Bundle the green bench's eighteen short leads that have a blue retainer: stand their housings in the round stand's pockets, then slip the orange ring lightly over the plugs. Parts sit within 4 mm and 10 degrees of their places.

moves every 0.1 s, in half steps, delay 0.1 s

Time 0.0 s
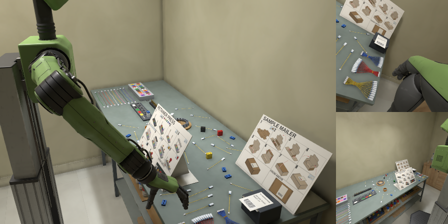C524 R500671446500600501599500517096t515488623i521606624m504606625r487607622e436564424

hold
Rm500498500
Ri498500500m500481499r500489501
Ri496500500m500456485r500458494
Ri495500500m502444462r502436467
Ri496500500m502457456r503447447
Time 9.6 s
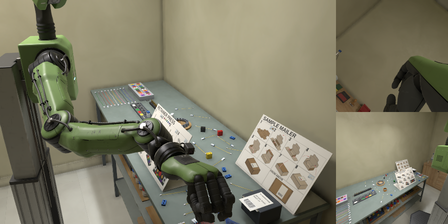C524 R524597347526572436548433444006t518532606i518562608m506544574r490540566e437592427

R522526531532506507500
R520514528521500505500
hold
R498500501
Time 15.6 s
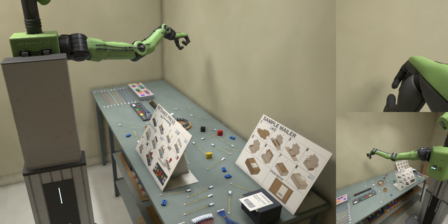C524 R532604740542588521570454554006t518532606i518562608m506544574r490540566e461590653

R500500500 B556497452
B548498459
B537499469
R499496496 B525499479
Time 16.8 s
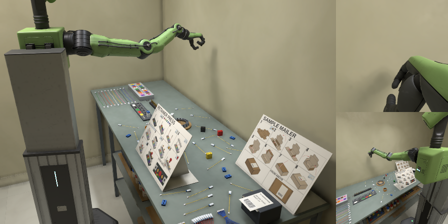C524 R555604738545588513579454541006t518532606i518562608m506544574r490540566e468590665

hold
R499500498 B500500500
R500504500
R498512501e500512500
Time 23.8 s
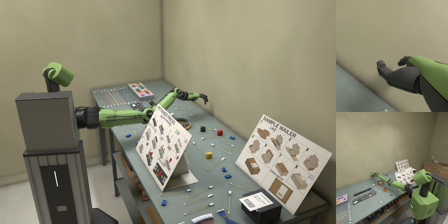C524 R555706738545588514579454541035t568584587i522636604m503632619r484609620e468691665

Rt490511493i502500501m501509492r500511492
Rt496493505i494475519m499479512r500490507
Rt494477512i490441529m500426514r502453516
Rt484462512i493419521m501399481r505413494
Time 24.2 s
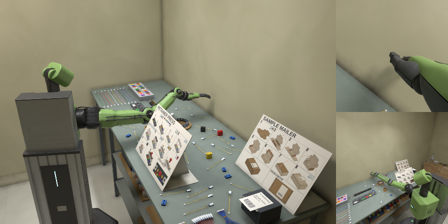C524 R555706738545588514579454541018t556600578i522628612m504638615r483632608e468691665

Rt471454503i498430506m502422457r507415458
Rt473462496i501461497m502464458r506449448
Rt481477494m501493482
Rt492490496i500497499m501498493
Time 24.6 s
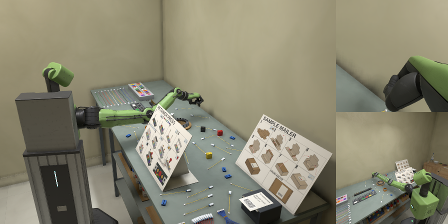C524 R555706738545588514579454541000t532556585i517552626m505546583r490541578e468691665

Rt496497497i500497499m500500494r500500496
R508502491500502500500t497498499
R521504478500506500500m500500498
R532508463500508503500
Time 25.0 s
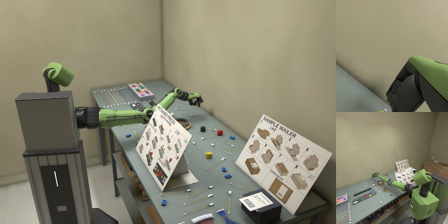C524 R556706737545588513579454540000t522545580i517548624m506544574r490540566e468691665

R540512454500510503500
R538510455500510503500
R533508458500510500500
R520506471500506500500
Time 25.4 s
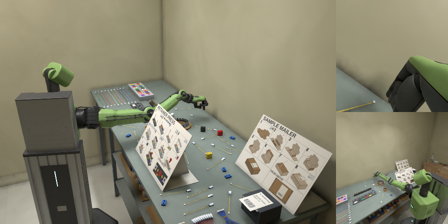C524 R564708727544589510583456534000t521545581i517548624m506544574r490540566e470688663

R508502488
hold
hold
R498502501503500500500
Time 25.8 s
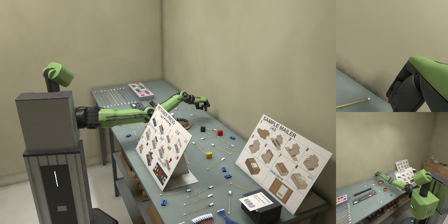C524 R566709725544589509583455533000t521545581i517548624m506544574r490540566e471688662

R499510514513500503500
R497518531526502507500
R494524549539502509500
R489532556546500512500
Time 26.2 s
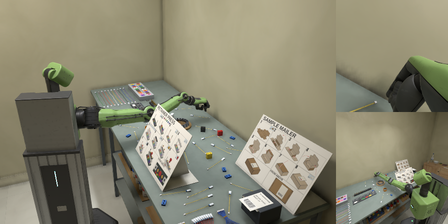C524 R565711730541589521585454526000t521545581i517548624m506544574r490540566e470688663

R488542546538498508500
R490548529524496501500
R495542512513496497500
R498534504506496495500
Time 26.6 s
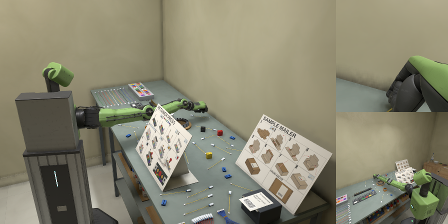C524 R563720739537583542587453516000t521545581i517548624m506544574r490540566e467687668

R499524498502496496500
R499518498500496497500
hold
R500502500
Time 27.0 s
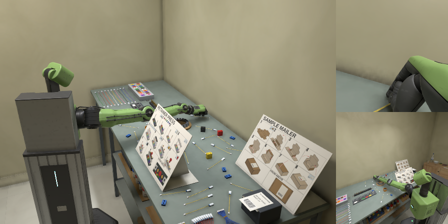C524 R563725739538581544585450518000t521545581i517548624m506544574r490540566e467689668

hold
hold
R499498496495504504500
R498498488492508509500
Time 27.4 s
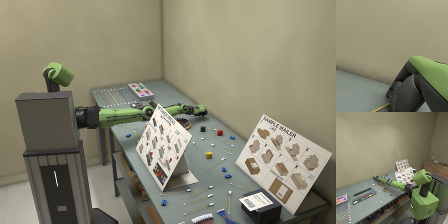C524 R563725739538582544585451518000t521545581i517548624m506544574r490540566e467689668

R497498484489508512500
R496496485487506513500
R492496481484506516500
R488498476480506517500
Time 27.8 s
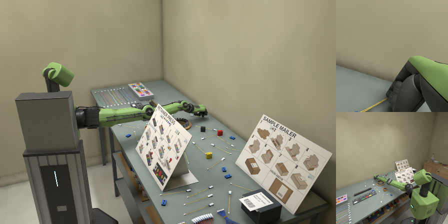C524 R562725736533588535590460517000t521545581i517548624m506544574r490540566e467687668

R487498475480506517500
R484496477480504517500
R482496478480500517500
R481498480481498515500
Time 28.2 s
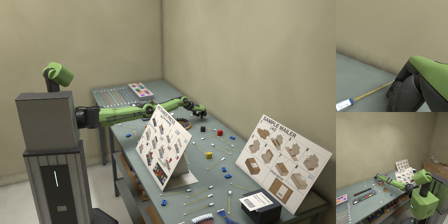C524 R559725730522595520595474519000t521545581i517548624m506544574r490540566e467684668

R479500481481498515500
R476498483483496514500
R474498485484496516500
R476498486486496514500
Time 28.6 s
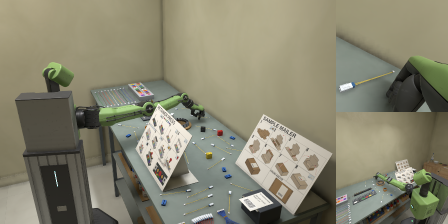C524 R554725726511599508596487524000t521545581i517548624m506544574r490540566e467681669

R485500491492498509500
R493498498
R497490500
R500480500
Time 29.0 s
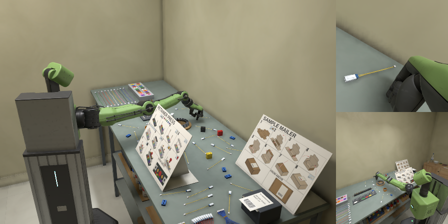C524 R551724724506600503597494525000t521545581i517548624m506544574r490540566e467680669

R502466499503498500500
R500456500
R499448498503498500500
R499448498503498500500
